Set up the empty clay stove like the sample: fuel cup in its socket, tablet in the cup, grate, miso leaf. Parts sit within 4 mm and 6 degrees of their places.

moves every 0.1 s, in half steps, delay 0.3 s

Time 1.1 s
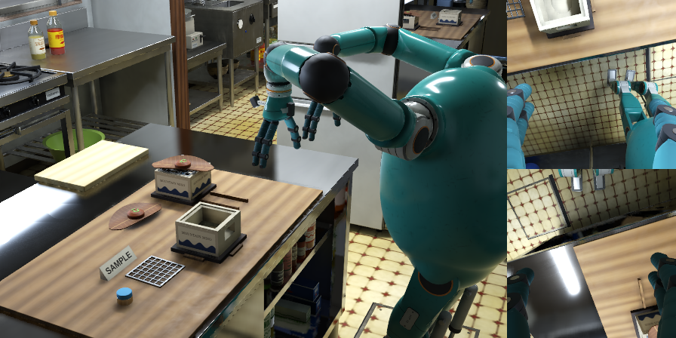C524 R547662698500600500435500424126t500425646i512574647m488574647e601609749 L511650621500600501564499576126t500575645i512426647m488426647e530583549

hold
B500500502
B501500508
B503499516
B504498525
B505498533
B506498540
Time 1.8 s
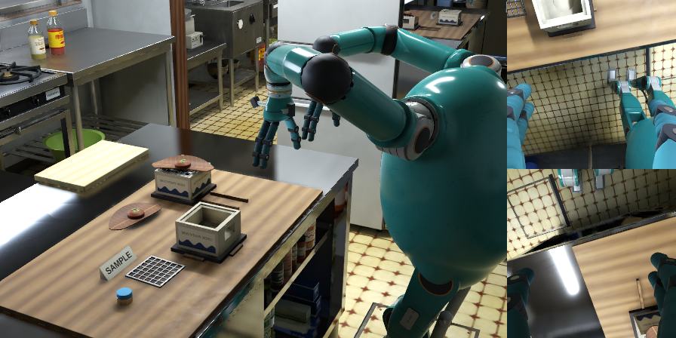C524 R545662696500600500437500423126t500425646i512574647m488574647e598609749 L511649619500600501563499578126t500575645i512426647m488426647e532583547

B508497547
B509497554
B509497560
B510497565
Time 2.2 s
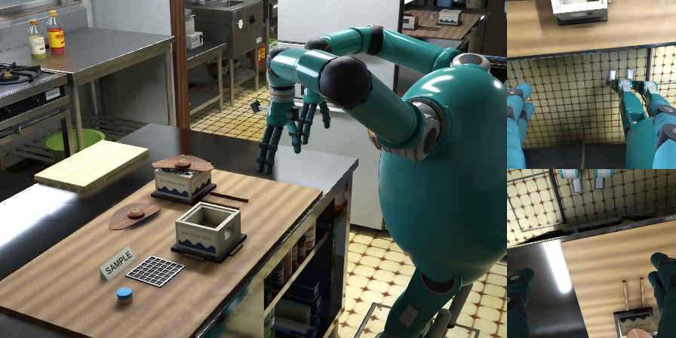C524 R538662690500600500446500416126t500425646i512574647m488574647e584609748 L513649608500600501553499585126t500575645i512426647m488426647e542583540

B511496569
B512496574
B512496577
B513496580
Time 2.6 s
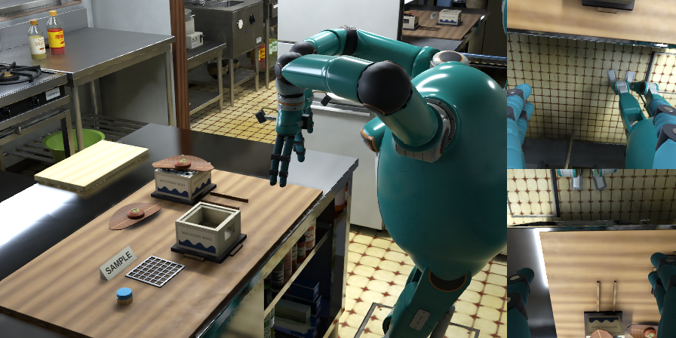C524 R526662675500600500466500406126t500425646i512574647m488574647e561609743 L519650590500600501533499594126t500575645i512426647m488426647e560583530

B513496582
B513496582
B513496582
B513496582
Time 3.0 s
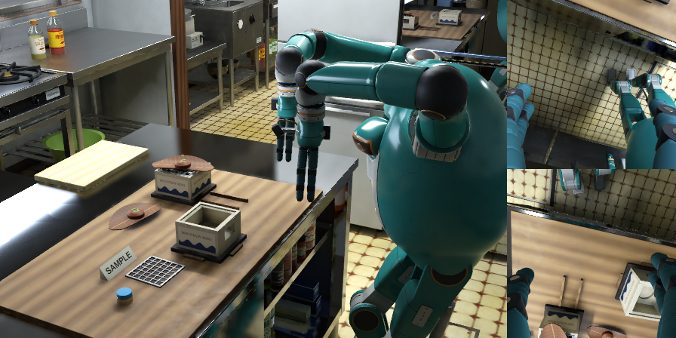C524 R517662658500600500487500401126t500425646i512574647m488574647e534609730 L529649574500600501512499599126t500575645i512426647m488426647e585583524

B513496580
B512496578
B512496574
B511496570
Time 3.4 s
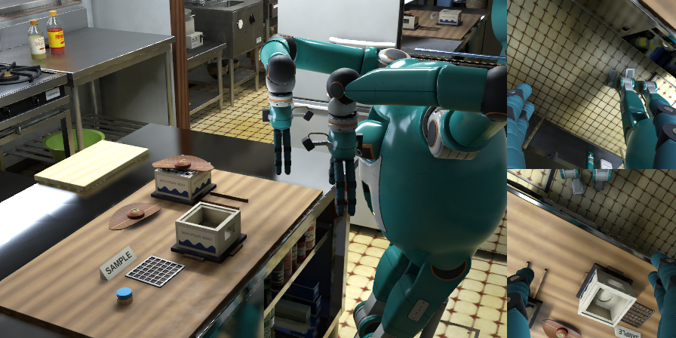C524 R512662637500600500512500401126t500425646i512574647m488574647e511609711 L545649559499600501487499599126t500575645i512426647m488426647e611583524

B510496566
B510497560
B509497554
B507497547
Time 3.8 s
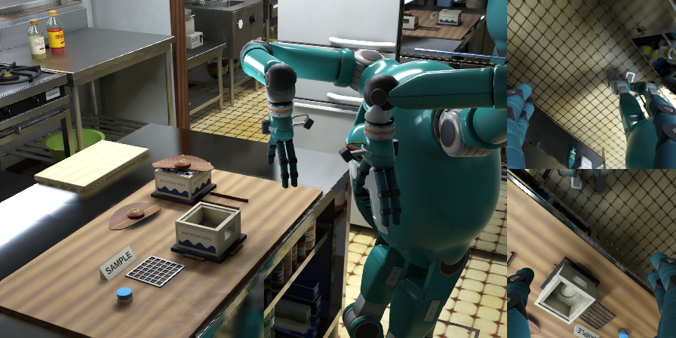C524 R513662617500600500536500407126t500425646i512574647m488574647e495609691 L563650548499600501464499593126t500575645i512426647m488426647e633583529

B506498541
B505498533
B504498526
B503499518
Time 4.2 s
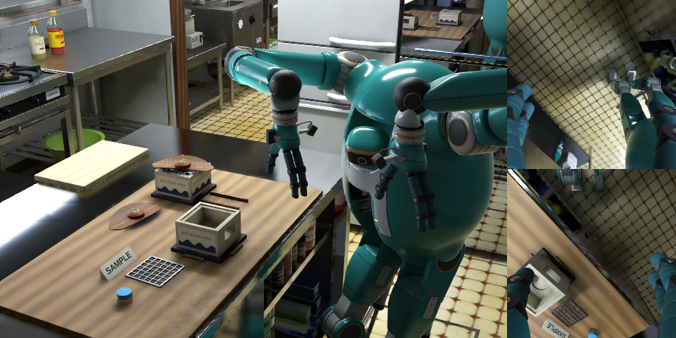C524 R515662605500600500548500412126t500425646i512574647m488574647e487609675 L574649544499600501451499587126t500575645i512426647m488426647e648583535

B502500509
hold
hold
hold
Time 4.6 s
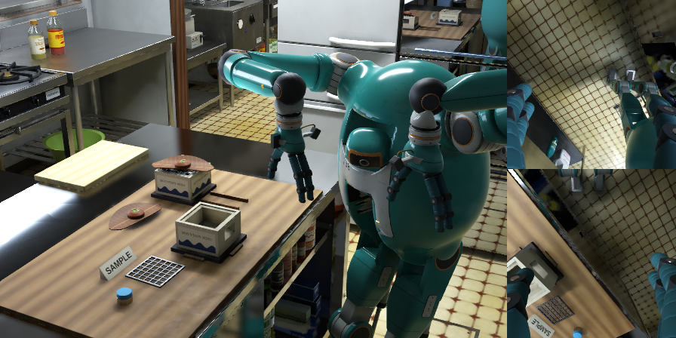C524 R516662601500600500552500415126t500425646i512574647m488574647e485609668 L578649543499600500447499585126t500575645i512426647m488426647e653583538

hold
hold
R494502511500502500500t500504500i500496500m500496500
R487502525500504500500t500512500i500488500m500488500
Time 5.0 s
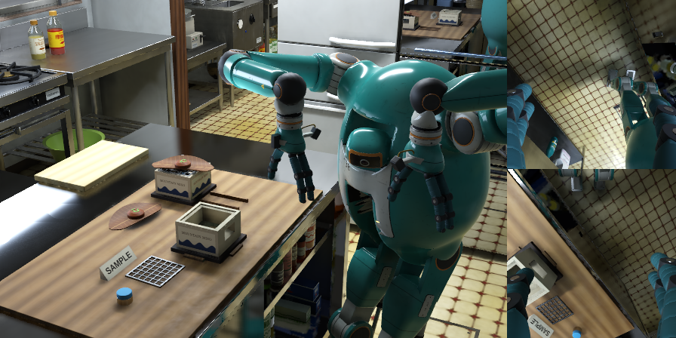C524 R516662601500600500552500415126t500425646i512574647m488574647e485609668 L578649543499600500447499585126t500575645i512426647m488426647e653583538

R478504547500510500500
R467506566500514500500t500510499i500490499m500490499
R459510582500518500500t500507499i500490499m500490499
R454510591500522500500t500506500i500489500m500489500
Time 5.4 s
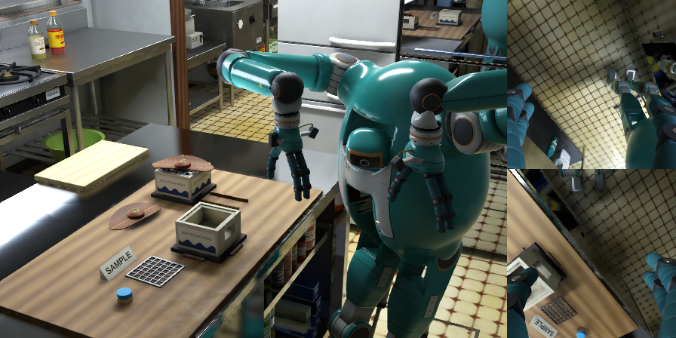C524 R513662609500600500547500412109t500436646i512562647m488562647e482609674 L578650543499600501447499585126t500575645i512426647m488426647e653583538

R453510593501526498500t500506500i500488500m500488500
R454510591501528498500t500506500i500487500m500487500e497496605
R457512590503528499500t500507500i500488500m500488500
R457512590502530501500t500508500i500488500m500488500
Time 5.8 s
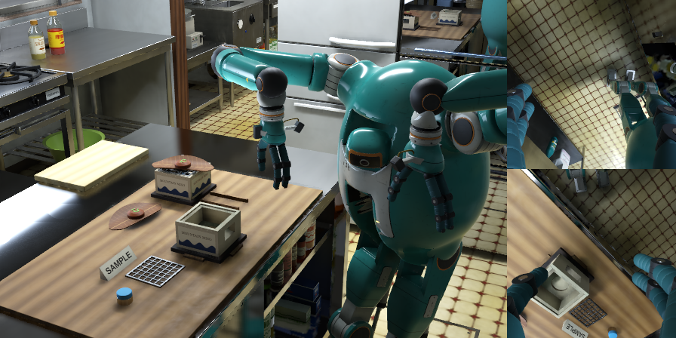C524 R503665628500600499531499405088t500444646i512549647m488549647e478611696 L578649543499600501447499585126t500575645i512426647m488426647e653583538

R455510589500530500500t500509500i500488500m500488500
R456510588500532500500t500509500i500488500m500488500
R456512588503534499500t500509500i500488500m500488500
R456512588503534499500t500509500i500488500m500488500
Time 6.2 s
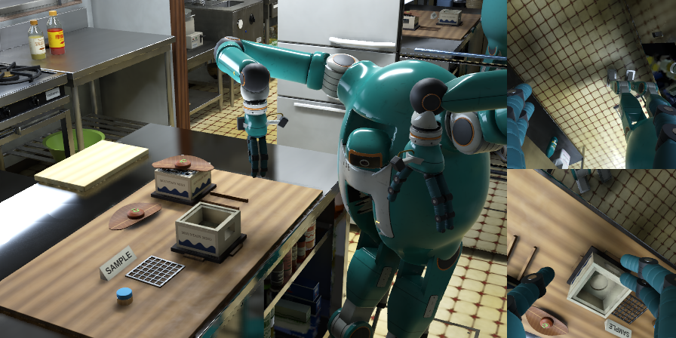C524 R493667648500600499509499400064t500453646i512535647m488535647e481610719 L578650543499600501447499585126t500575645i512426647m488426647e653583538

R457512586500534500500t500512500i500488500m500488500
R457512586500534500500t500512500i500495500m500495500
R457512586502534501500t500512500i500495500m500495500
R457512586502536501500t500512500i500497500m500497500
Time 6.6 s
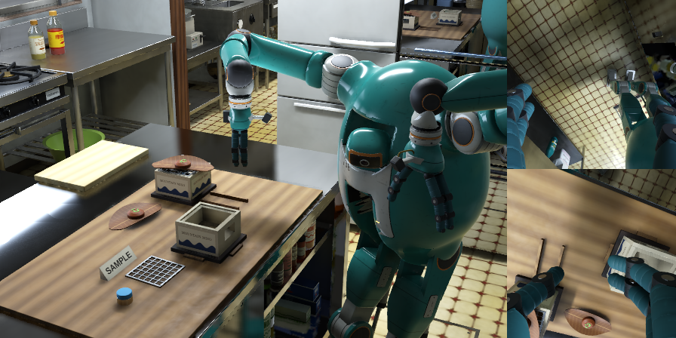C524 R485669665500600500486500401042t500463646i512523647m488523647e490608739 L578650543499600501447499585126t500575645i512426647m488426647e653583538

R457512586500536500500t500503500i500499500m500499500
R457512586500536500500t500506498i500493498m500493498
R457514586502536501500t500504500i500499500m500499500
R457516586502534501500t500506499i500497499m500497499
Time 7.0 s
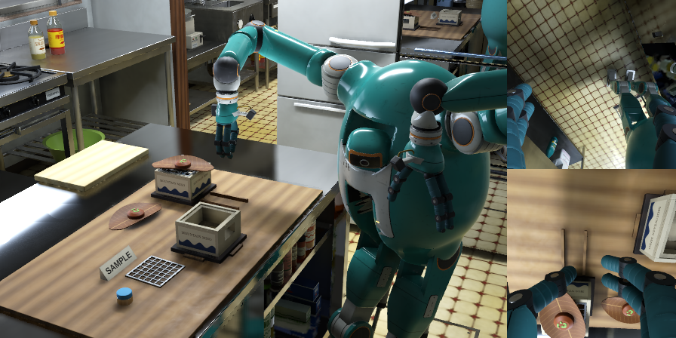C524 R475672686500600500457500410025t500476646i512518647m488518647e501605754 L578650543499600501447499585126t500575645i512426647m488426647e653583538

R457514586500534500500t500511497i500493498m500493498
R457514586500536500500t500500501i500500501m500500501
R459516587502534501500t500504499i500497499m500497499
R457516586502534501500t500497502i500505502m500505502
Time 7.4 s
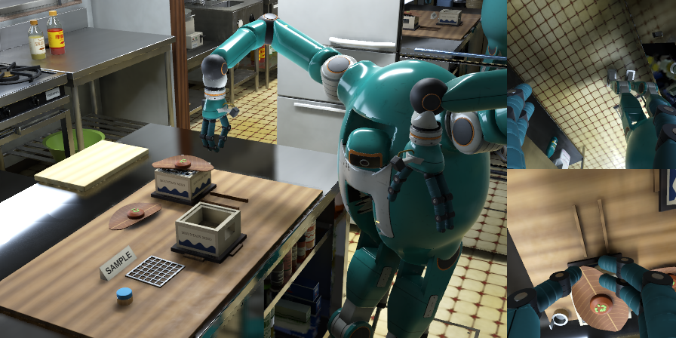C524 R467675703500600500437500422014t500483644i512514645m488514645e511602761 L578650543499600501447499585126t500575645i512426647m488426647e653583538

R457518586500534500500t500498501i500504501m500504501
R457520586500532500500
R458520589502530501500
R457520590501530503500
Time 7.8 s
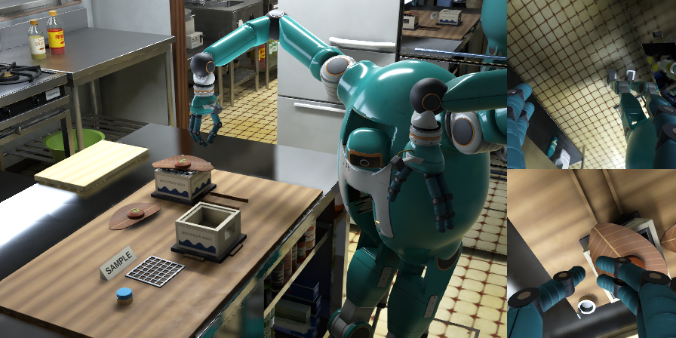C524 R457679722501600500419500441015t500483645i512515646m488515646e515600764 L578650543499600501447499585126t500575645i512426647m488426647e653583538

R455522589501528503500
R455526589502526501500
R456530588500524500500
R460534585500522500500
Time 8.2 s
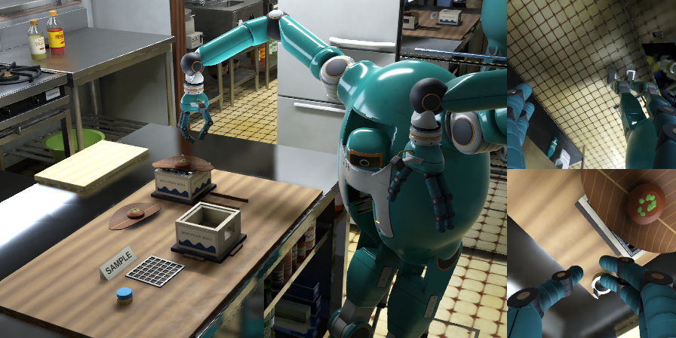C524 R447684744500600500407500463017t500482645i512517647m488517647e515601764 L578649543499600501447499585126t500575645i512426647m488426647e653583538

R466536573502520501500
R473536556502514501500
R482532534502508501500e481518490
R492524516502506501500e487508491
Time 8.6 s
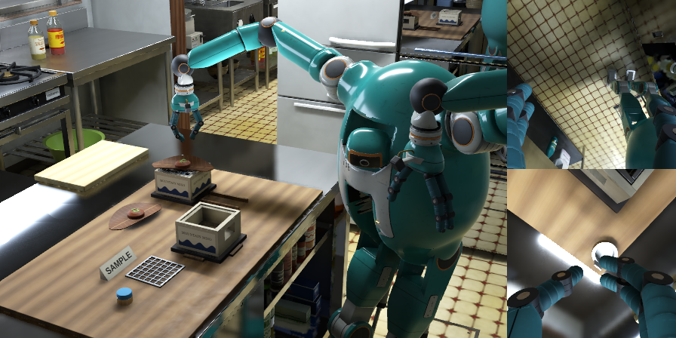C524 R439690759501600500403500477017t500482645i512517647m488517647e509607762 L578650543499600501447499585126t500575645i512426647m488426647e653583538

R495510504
R501504503
hold
hold
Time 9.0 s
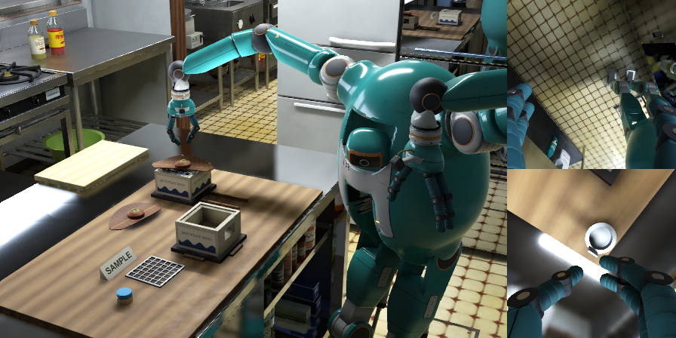C524 R437696764500600500402500482017t500482645i512517647m488517647e506610760 L578650543499600501447499585126t500575645i512426647m488426647e653583538

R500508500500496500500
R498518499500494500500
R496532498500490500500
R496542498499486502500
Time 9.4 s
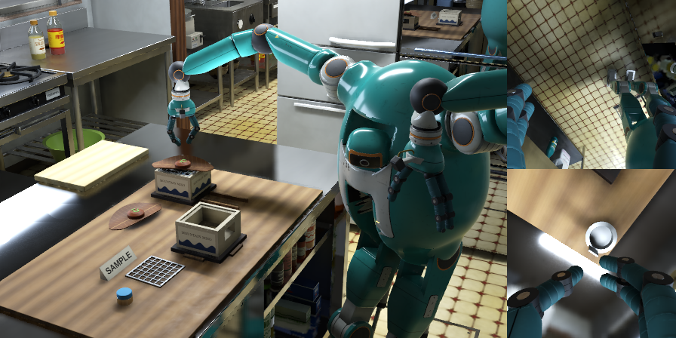C524 R437696764500600500402500481017t500482645i512517647m488517647e506610760 L578650543499600501447499585126t500575645i512426647m488426647e653583538

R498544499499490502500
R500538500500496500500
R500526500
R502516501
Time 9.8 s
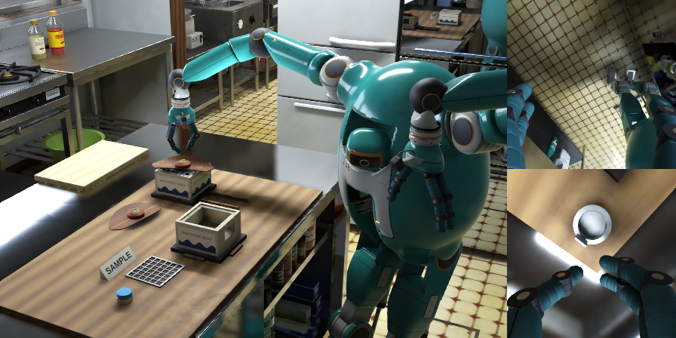C524 R436704764500600500404500473017t500482645i512517647m488517647e504614759 L578650543499600500447499585126t500575645i512426647m488426647e653583538

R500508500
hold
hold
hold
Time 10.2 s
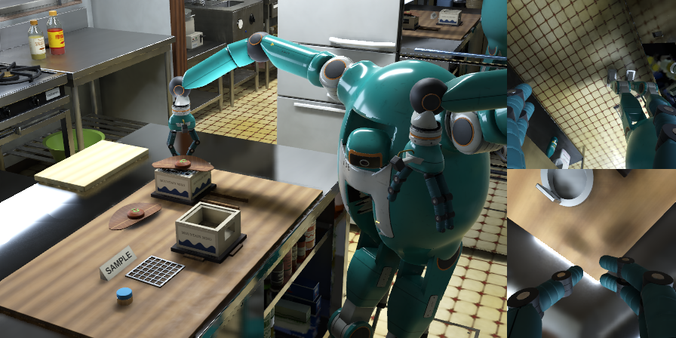C524 R436708764500600500404500473017t500482645i512517647m488517647e503616758 L578649543499600500447499585126t500575645i512426647m488426647e653583538

R500490500
R500476500
R504458497500506500500
R506446492500516500500
R516452482500532500500
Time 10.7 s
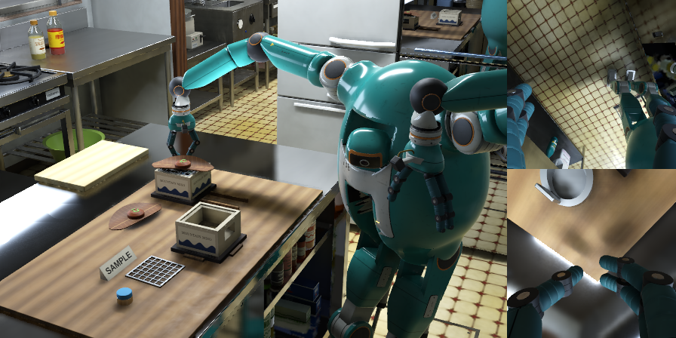C524 R436706764500600500404500473017t500482645i512517647m488517647e503615758 L578650543499600501447499585126t500575645i512426647m488426647e653583538

R527466469500546500500
R532478465500554500500
R532486465498558499500
R532492465498558499500
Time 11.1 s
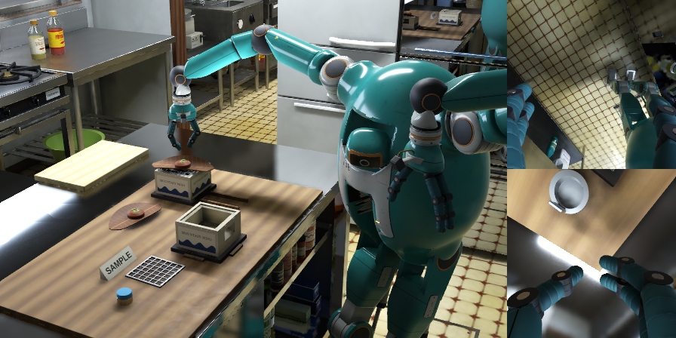C524 R439697761500600500400500490017t500482645i512517647m488517647e508608761 L578650543499600500447499585126t500575645i512426647m488426647e653583538

R532494465500558500500
R533496463500558500500
R533500463498556499500
R530502468498546499500
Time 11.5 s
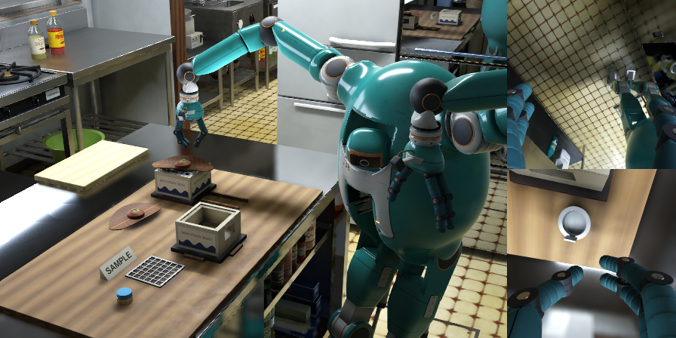C524 R446694753499600500405499532017t500482645i512517647m488517647e513603764 L578650543499600500447499585126t500575645i512426647m488426647e653583538

R526504473501534498500
R517506480500522500500
R512508486498512499500
R507504495498506499500
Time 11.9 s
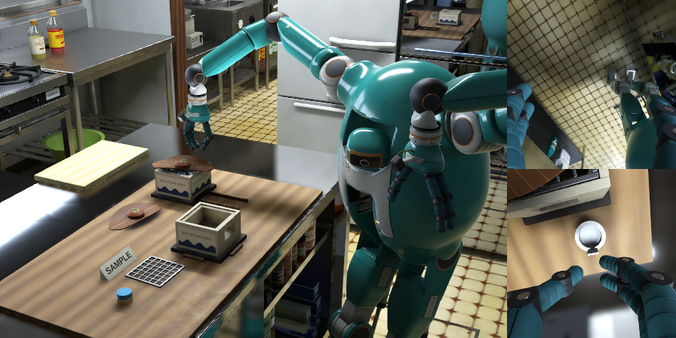C524 R453694745500600500426500567017t500482645i512517647m488517647e516601765 L578650543499600500447499585126t500575645i512426647m488426647e653583538

R503502499
hold
hold
R497504501500494500500
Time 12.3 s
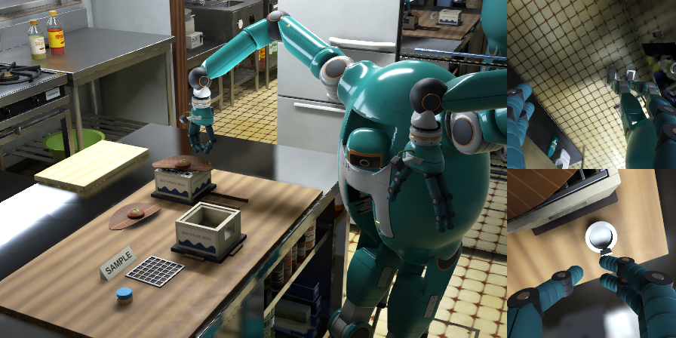C524 R455695744500600500430500571017t500482645i512517647m488517647e517601765 L578650543499600500447499585126t500575645i512426647m488426647e653583538

R496508503500484500500
R495510504500472500500
R495508506500462500500
R494508508500458500500
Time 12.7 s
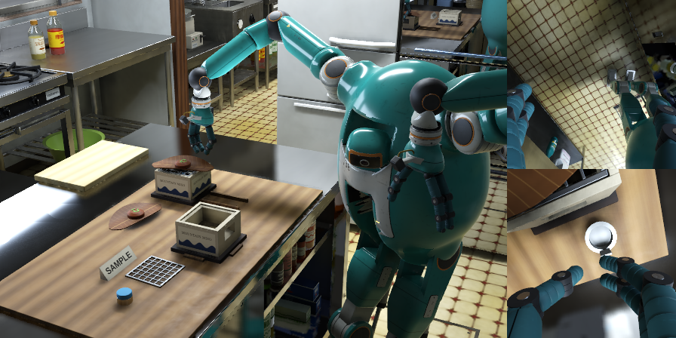C524 R455696744500600500424500565017t500482645i512517647m488517647e516601765 L578650543499600501447499585126t500575645i512426647m488426647e653583538

R492506507500456500500
R492506507500456500500
R492506507502458501500
R492506507502458501500
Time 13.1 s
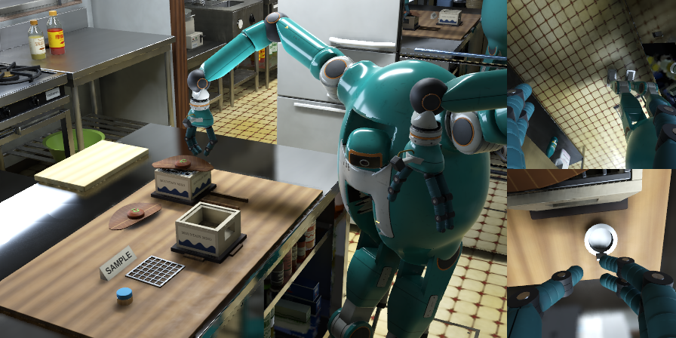C524 R453698745500600500407500538017t500482645i512517647m488517647e515602764 L578650543499600500447499585126t500575645i512426647m488426647e653583538

R494506508500456500500
R494506508500456500500
R494508508500456500500
R492510507500458500500
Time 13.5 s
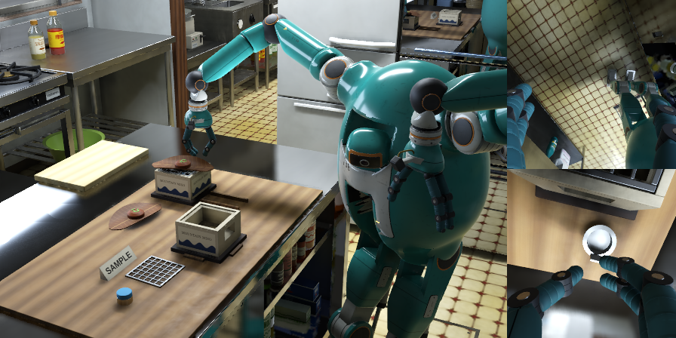C524 R452699747500600500400500510017t500482645i512517647m488517647e514603764 L578650543499600501447499585126t500575645i512426647m488426647e653583538

R493514505500462500500
R496526503500476500500
R499538502
R499532502
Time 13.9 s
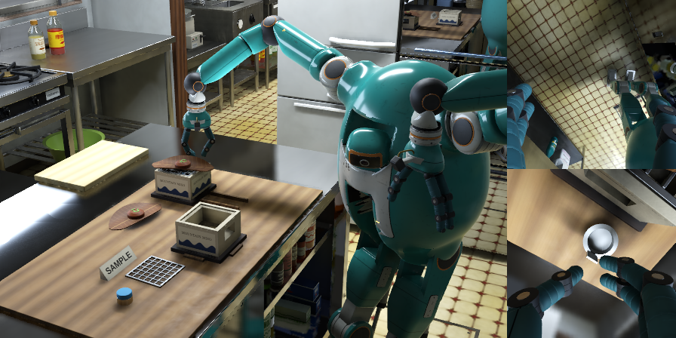C524 R450701748500600500402500479017t500482645i512517647m488517647e512605763 L578650543499600501447499585126t500575645i512426647m488426647e653583538

R500520500
hold
hold
R500500500
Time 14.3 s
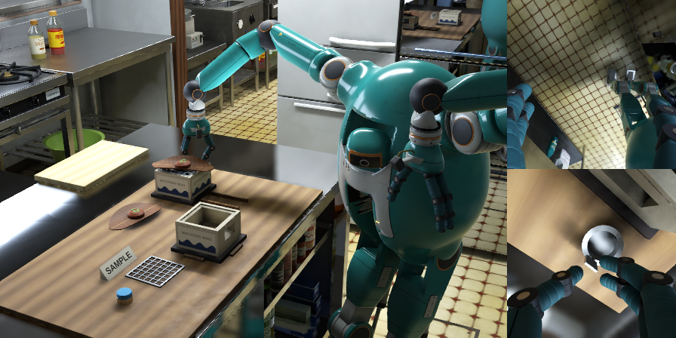C524 R450708749500600500403500475017t500482645i512517647m488517647e510608763 L578649543499600500447499585126t500575645i512426647m488426647e653583538

hold
Rt500504500i500496500m500496500
Rt500505500i500495500m500495500
Rt500505500i500495500m500495500
Rt500505500i500495500m500495500
Rt500505500i500495500m500495500
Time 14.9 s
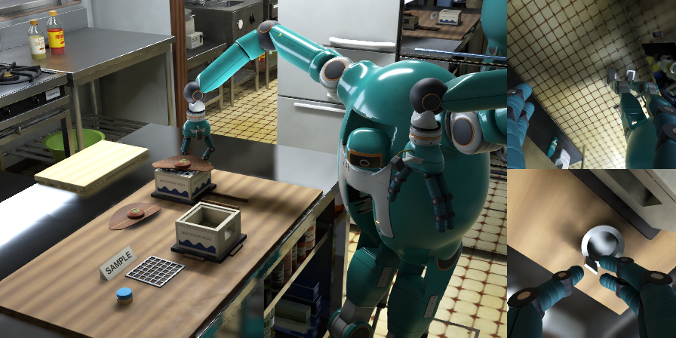C524 R450708749500600500403500475012t500485645i512514647m488514647e510608763 L578650543499600501447499585126t500575645i512426647m488426647e653583538

Rt500505500i500495500m500495500
Rt500505500i500494500m500494500
Rt500501499i500498499m500498499
Rt500506498i500495498m500495498
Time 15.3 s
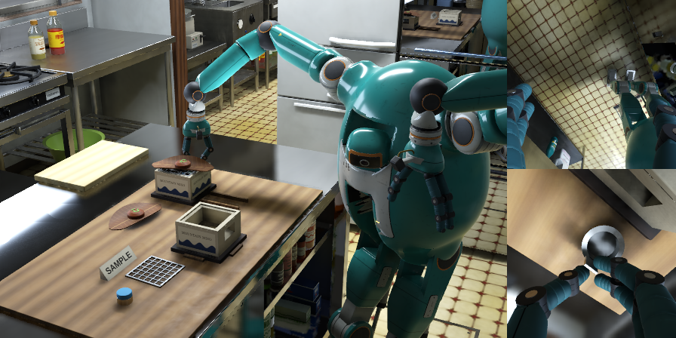C524 R450708749500600500403500475001t500491645i512509647m488509647e510608763 L578650543499600500447499585126t500575645i512426647m488426647e653583538

Rt500510495i500492496m500493496
Rt500513494i500490495m500491496
R500490500t500511494i500489495
R500478500500498500500i500489495
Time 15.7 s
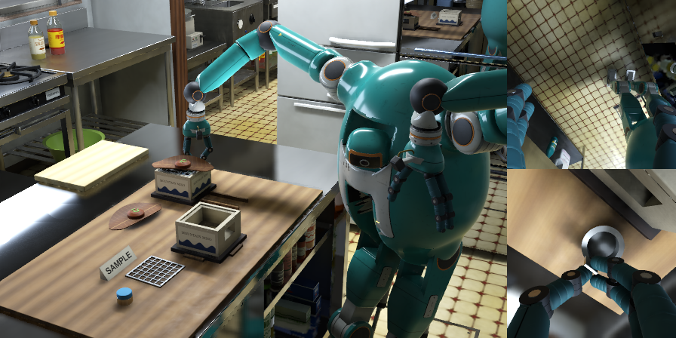C524 R450708749500600500403500475000t500494644i512507646m488503645e510608763 L578650543499600500447499585126t500575645i512426647m488426647e653583538

R501460498500496500500t500510495
R500442496500492500500
R501424489500484500500
R502412479500478500500
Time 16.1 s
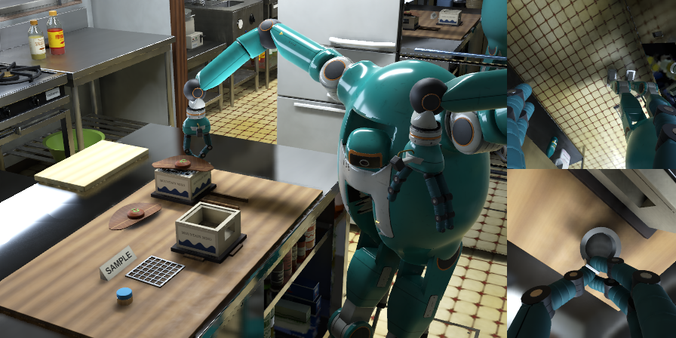C524 R450703749500600500404500474000t500495644i512507646m488502645e512606763 L578650543499600500447499585126t500575645i512426647m488426647e653583538

R502408465500474500500
R505414453501470498500
R505424439499468497500
R506434429498466499500
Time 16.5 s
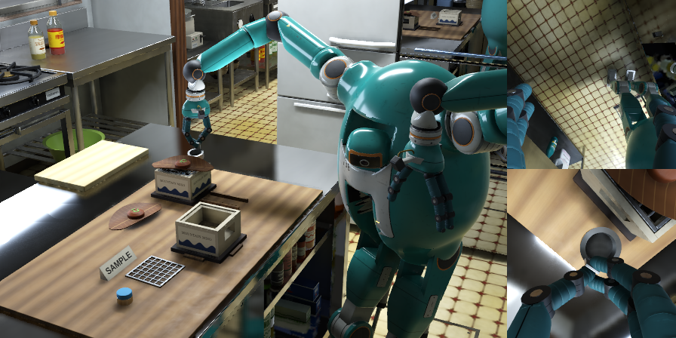C524 R451683743499600500410499457000t500495644i512507646m488502645e517600765 L578649543499600500447499585126t500575645i512426647m488426647e653583538

R507448418500464500500
R507458413500464500500
R509468410498462499500
R510478408498462499500
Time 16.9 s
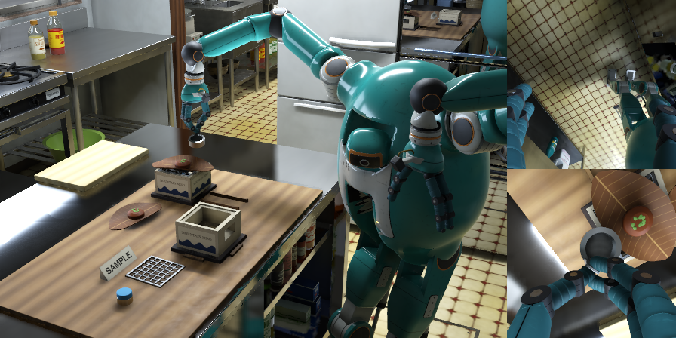C524 R452671729499600500422500437000t500495644i512507646m488502645e516599764 L578649543499600500447499585126t500575645i512426647m488426647e653583538

R508486407498462499500
R508490407498460499500
R509496405500460500500
R509500405500462500500e450522458
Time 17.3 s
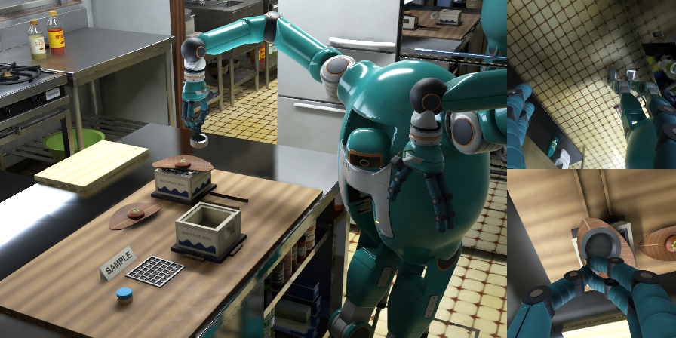C524 R454665707500600500446499416000t500495644i512507646m488502645e509602760 L578650543499600500447499585126t500575645i512426647m488426647e653583538

R509504405498462499500t500509496i500488495e449520451
R509508405498460499500e451522447
R510512408498462499500
R508514407500464500500
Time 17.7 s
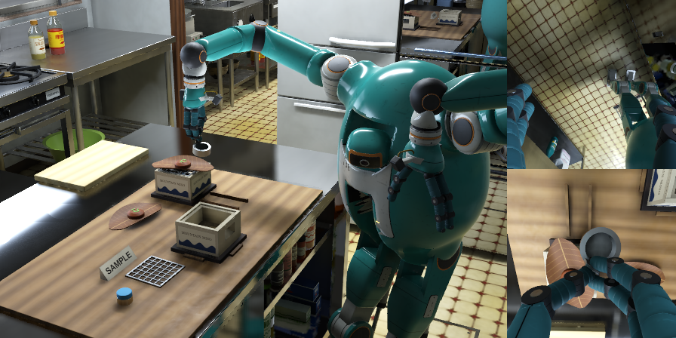C524 R455665688500600499470499405000t500495644i512507646m488502645e497608750 L578649543499600500447499585126t500575645i512426647m488426647e653583538

R509520405500464500500
R510520404497464501500
R510524404497466501500
R509526405500468500500
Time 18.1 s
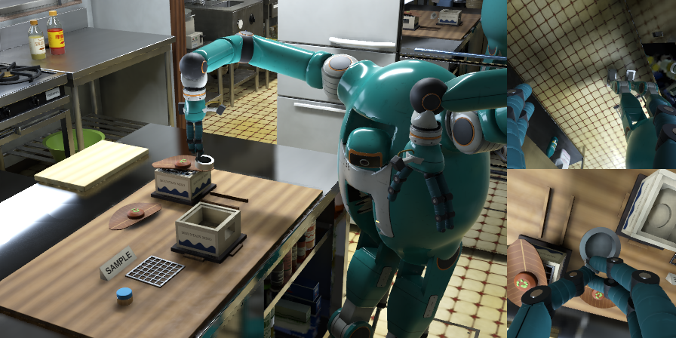C524 R457668668501600499498499400000t500495644i512506646m488502645e487614736 L578650543499600500447499585126t500575645i512426647m488426647e653583538

R509530405500470500500
R510532408500474500500e479520419
R510532421499478502500
R508528438497484501500
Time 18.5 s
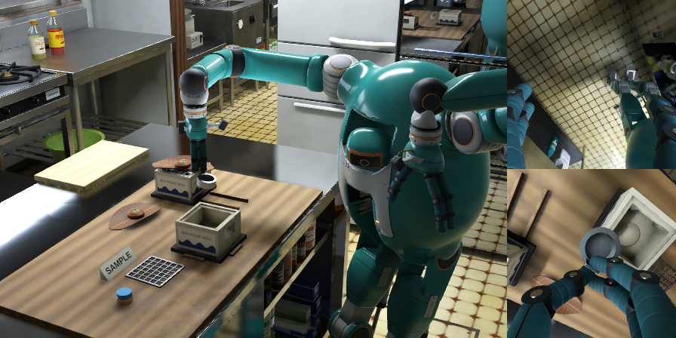C524 R459674647501600499523499403000t500495644i512506646m488502645e480620719 L578649543499600500447499585126t500575645i512426647m488426647e653583538

R504524459498490499500
R502518479
R502510492499498502500
hold
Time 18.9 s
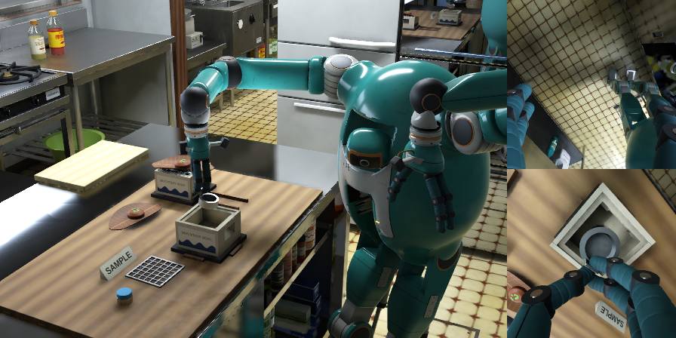C524 R461680633501600499535499406000t500495644i512506646m488502645e477624706 L578649543499600500447499585126t500575645i512426647m488426647e653583538

hold
R497512501
R494526499503500499500i500487494
R496546500
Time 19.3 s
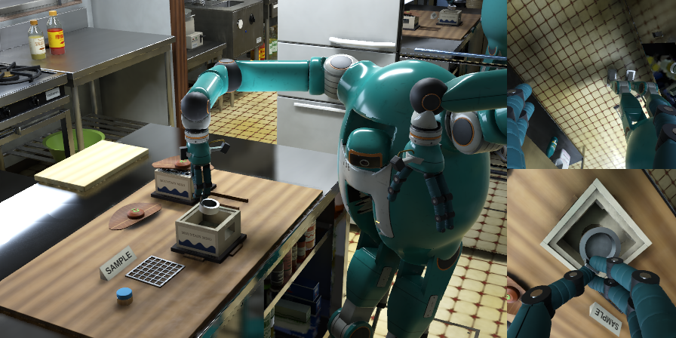C524 R461681632501600499536499407000t500495644i512506646m488502645e477625705 L578649543499600500447499585126t500575645i512426647m488426647e653583538

R497556501502500501500
R499550502
R500536500
R500524500
